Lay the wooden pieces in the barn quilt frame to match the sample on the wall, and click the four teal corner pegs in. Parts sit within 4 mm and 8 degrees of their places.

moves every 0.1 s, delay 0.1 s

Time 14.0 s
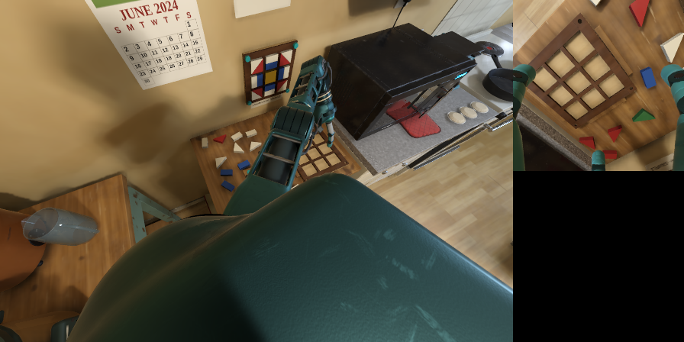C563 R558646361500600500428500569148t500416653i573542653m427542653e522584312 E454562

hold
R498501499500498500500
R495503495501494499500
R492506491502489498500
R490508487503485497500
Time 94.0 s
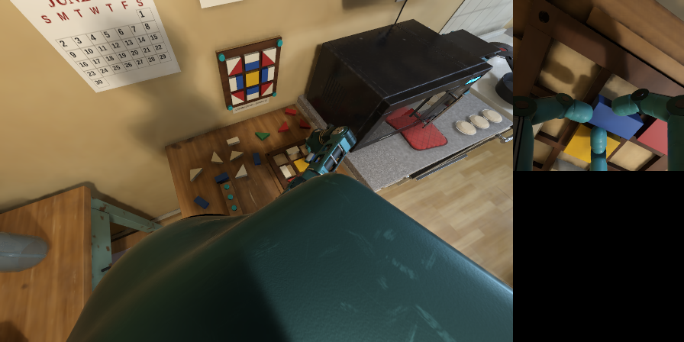C563 R565680354498600505540506409027t500484632i521512637m479512637e532620284 E454562

R500501498i487493492m512493492
R499502499499500499500
R499502500497500498500
R498503501496500498500m513492491
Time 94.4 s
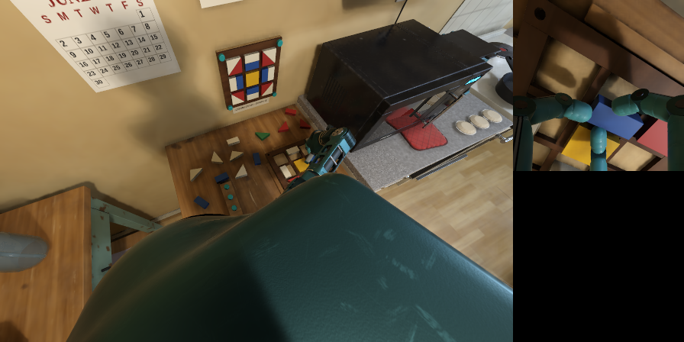C563 R565680354499600504540504409027t500483632i521512637m479512637e532621284 E454562

R498502501496500498500t500501500i487492491
hold
Ri486492491m514492491
R500500500
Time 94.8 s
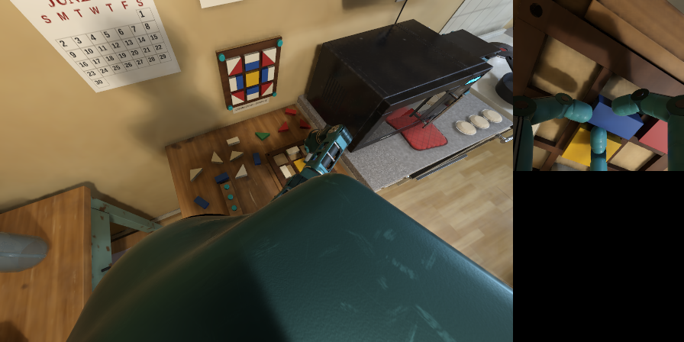C563 R565681354501600500540499408027t500484632i521512637m479512637e531620285 E454562

Ri487492491m513492491
Rt500499500i488493492m512493492
Rt500494502i494497496m506497496
Rt500489504i501501499m498501499
Rt500489504i504502500m496502500
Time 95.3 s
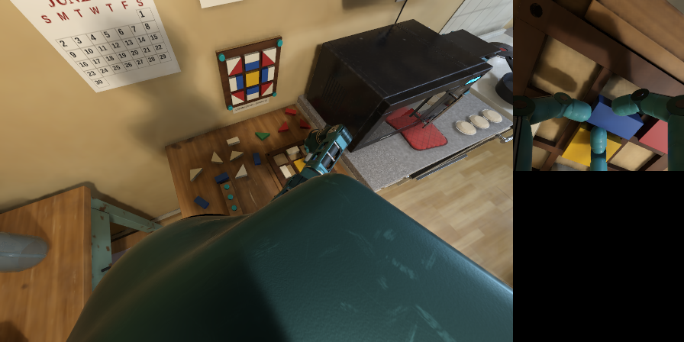C563 R565681354501600500540499409031t500478634i522512637m479512637e531620286 E454562

Ri505503500m495503500
Ri504502500
Ri501501500
Rt500499500
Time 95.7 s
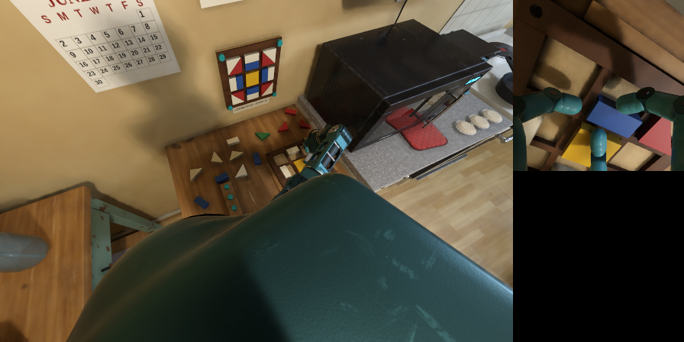C563 R565681354501600500540499409041t500471637i526515636m476514636e531619285 E454562

Rm497502501
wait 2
R497493499500499500500t500501500i499499500m499500501
R494486499500498500500
R483483499500494500500m501499500
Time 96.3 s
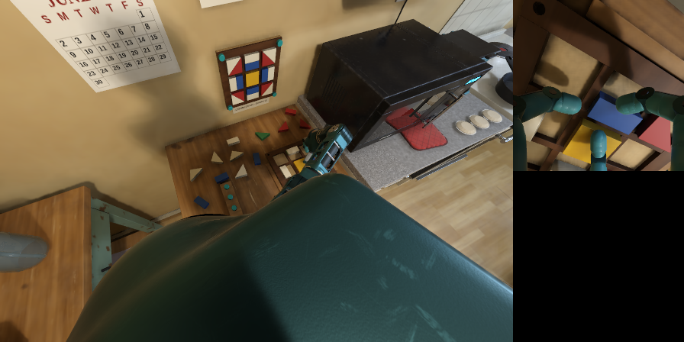C563 R564678354501600500542500409041t500471637i525514636m474515637e531620285 E454562

R470485498500490500500
R455488496500485500500
R446490496500481501500
R439494495499477501500
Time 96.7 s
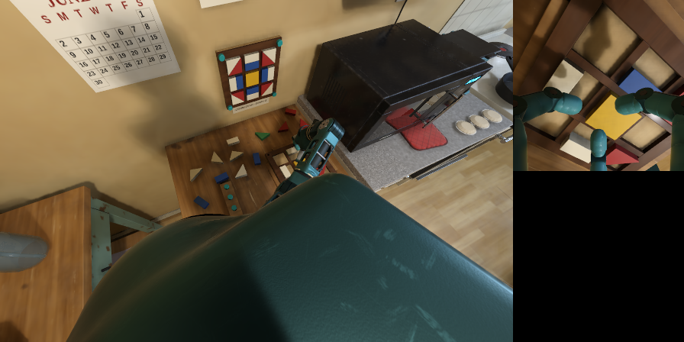C563 R547673352501600500559500419040t500472637i524514636m475515637e522627283 E454562

R436497495499476501500
R435501495499475501500
R435504495500474501500
R440509495500476501500
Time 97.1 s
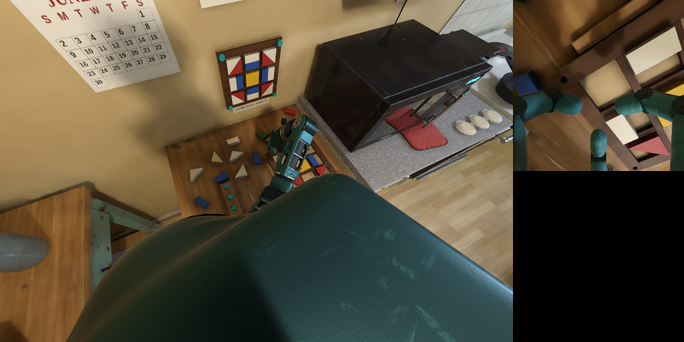C563 R517673350501600500586500449040t500472637i524514636m475515637e511632281 E454562

R448512495500479501500
R463515497500485501500
R478516498500491501500
R490511500500496500500
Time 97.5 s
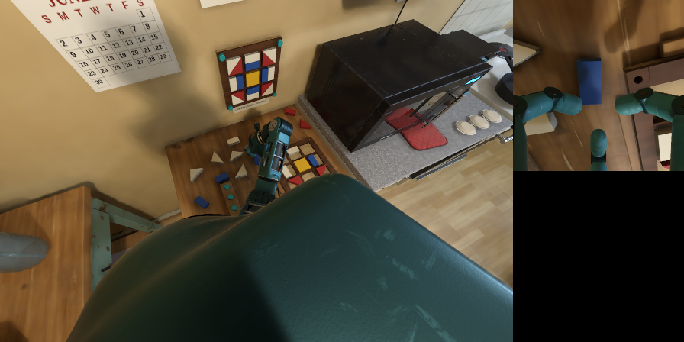C563 R503679349500600500594500467040t500472637i524514636m475515637e504634280 E454562

R497504500500498500500
hold
hold
R501507500
